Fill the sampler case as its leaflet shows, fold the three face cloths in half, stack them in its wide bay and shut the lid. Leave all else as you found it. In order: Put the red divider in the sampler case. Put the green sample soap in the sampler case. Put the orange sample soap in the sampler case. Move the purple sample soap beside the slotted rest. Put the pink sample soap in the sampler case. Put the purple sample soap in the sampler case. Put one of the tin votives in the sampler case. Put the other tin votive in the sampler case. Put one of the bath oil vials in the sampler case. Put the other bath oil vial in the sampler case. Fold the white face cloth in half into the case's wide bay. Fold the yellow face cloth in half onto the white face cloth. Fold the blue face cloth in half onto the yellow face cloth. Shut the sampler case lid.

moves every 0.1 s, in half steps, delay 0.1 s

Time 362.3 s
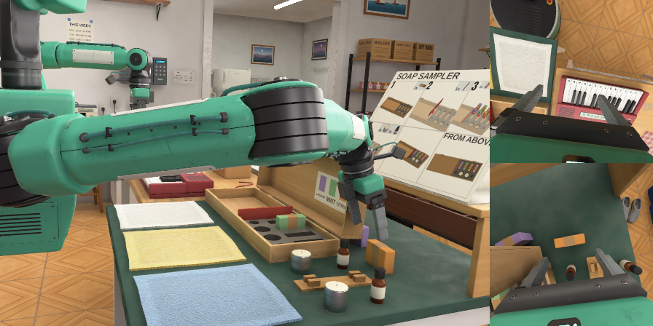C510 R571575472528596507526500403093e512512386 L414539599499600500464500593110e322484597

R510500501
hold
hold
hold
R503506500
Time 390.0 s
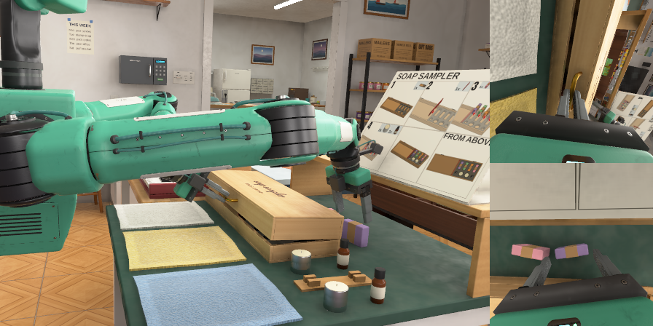C510 R571581511525596515551500414085e514519421 L489575534580552530549415518009e430521605

R506530502
R504522501
R503512500
hold
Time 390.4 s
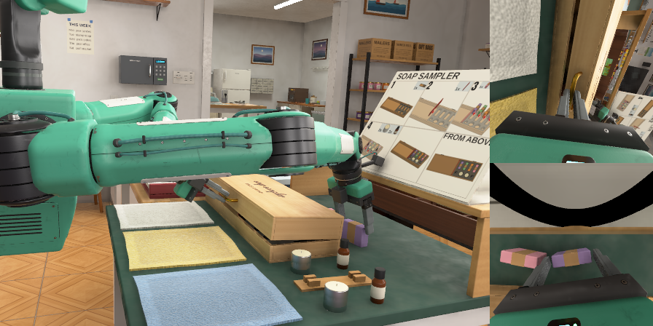C510 R573587512525596515551500414085e515522422 L489575534580552530549415518009e430521605

R499500499
hold
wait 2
R497498497500500500495
hold
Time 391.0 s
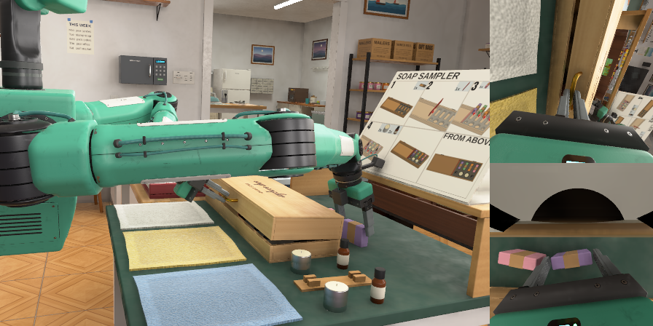C510 R573588512525596515551500414080e515522422 L489575534580552530549415518009e430521605

R499498499500500500495
R499498499500500500495
R499498499500500500495
R499498499500500500495
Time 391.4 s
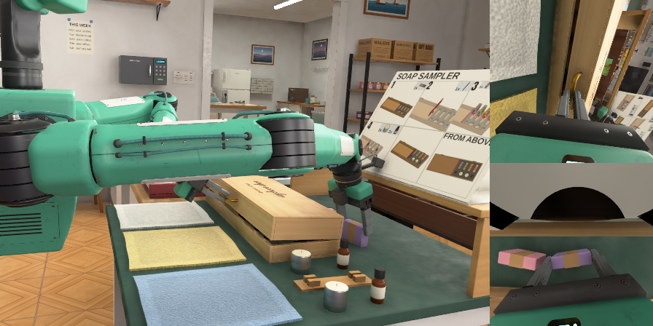C510 R573588512525596515551500414075e515522422 L489575534580552530549415518009e430521605

hold
R499498499500500500495
hold
R499498499501500499504
hold
R499498499500500500500
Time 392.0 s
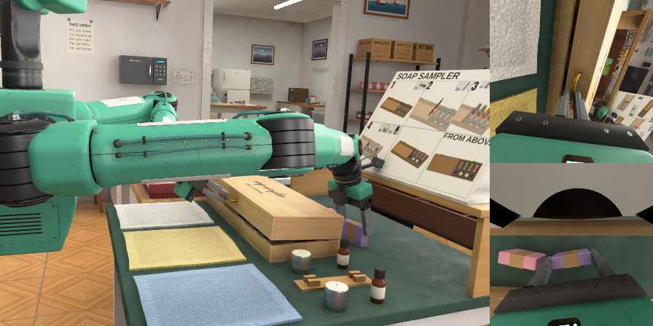C510 R573588512526595515551500414074e515522422 L489575534580552530549415518009e430521605

hold
R500496497
R497490495
R497482492
